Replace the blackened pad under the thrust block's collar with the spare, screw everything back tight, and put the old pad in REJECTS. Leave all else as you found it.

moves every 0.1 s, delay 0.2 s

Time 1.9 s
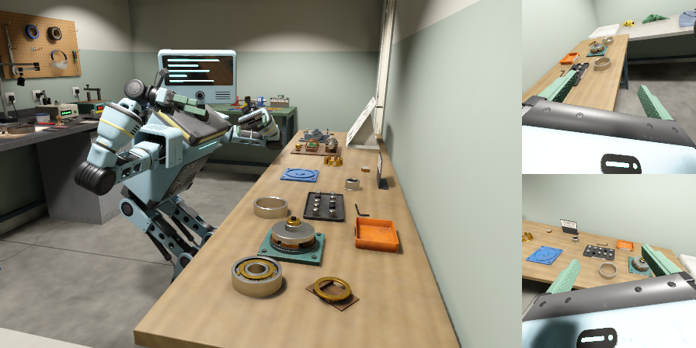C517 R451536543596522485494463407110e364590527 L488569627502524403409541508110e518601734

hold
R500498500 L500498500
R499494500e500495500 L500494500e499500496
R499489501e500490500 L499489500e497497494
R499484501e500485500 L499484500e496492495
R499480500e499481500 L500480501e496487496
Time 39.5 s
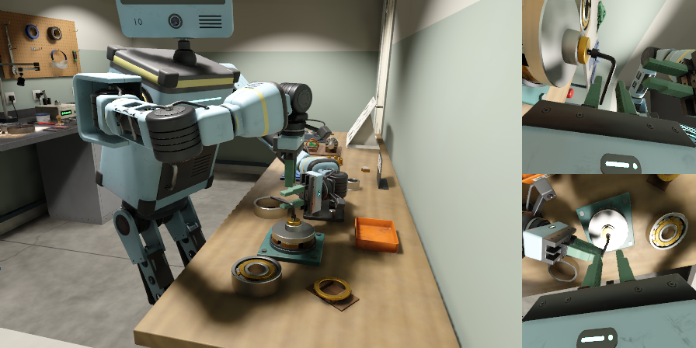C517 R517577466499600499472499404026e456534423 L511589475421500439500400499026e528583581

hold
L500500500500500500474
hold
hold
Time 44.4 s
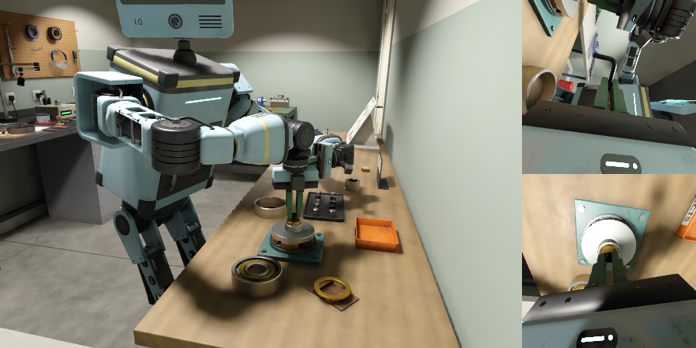C517 R520598465500600499598500520012e456540424 L526577517421500439500400499006e531576617

R498484499500503500500
R495484498500507500500 L500500500
R492488497500512501500e495491495
R490494496500516501500
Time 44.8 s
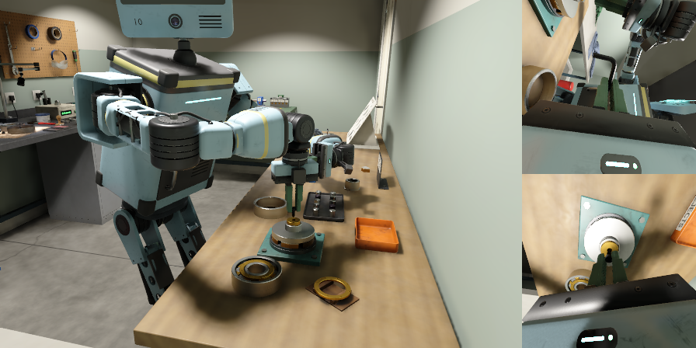C517 R519593465500600499599500517012e455537423 L526577517421500439500400499006e531576617

R488498496500518500500
R487500495500519500500
R488500495500519500500
R488501495500519500500
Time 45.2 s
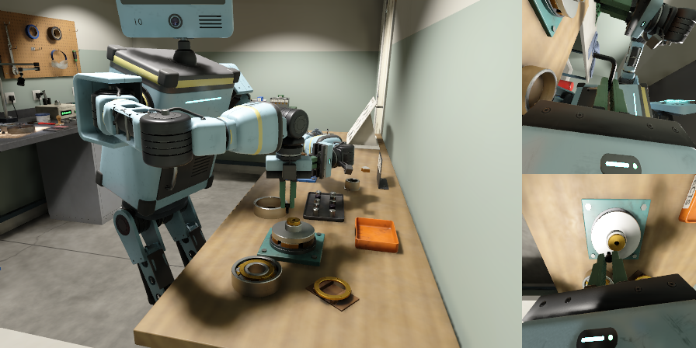C517 R515591463500600499600500494012e452536421 L526577517421500439500400499006e531576617

R488502495500519500500
R488503495500519500500
R488505496500518500500
R487508495500519500500
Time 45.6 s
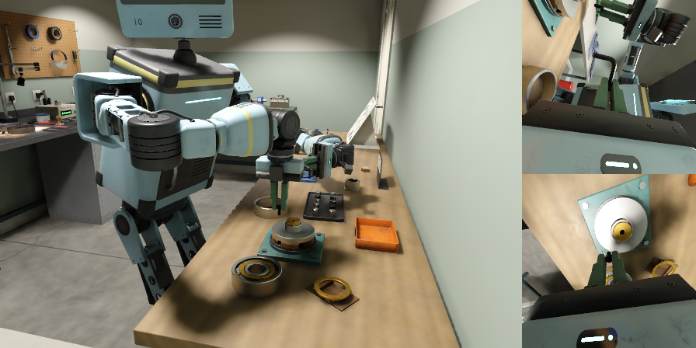C517 R509591461500600499594500466012e448536417 L526577517421500439500400499006e531576617

R487509495500519500500
R488510495500519500500
R488510496500519500500
R488510496500519500500
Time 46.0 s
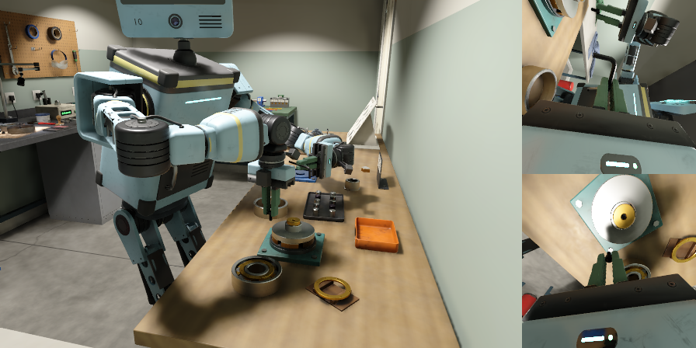C517 R504595459500600499581499441012e443539414 L526577517421500439500400499006e531576617

R488510496500519500500
R488510495500519500500
R487510495500519500500
R488509495500518500500
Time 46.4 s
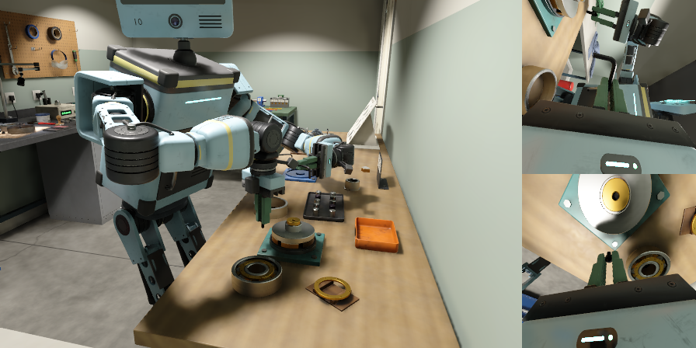C517 R499599457500600499561499420012e438541412 L526577517421500439500400499006e531576617

R488510496500518500500e488502495
R488510495500519500500
R488510495501519500500
R488510495501519500500
